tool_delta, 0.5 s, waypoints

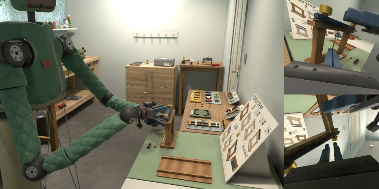R 113 427 1249, 85 0 53, -53 0 85, 14. L 125 530 1270, 53 1 -85, -85 0 -53, 2. Base. Camera 597, 0 27 96, 100 -1 0

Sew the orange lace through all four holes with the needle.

R503501516500500500500 L503497503500500500498 B500500500
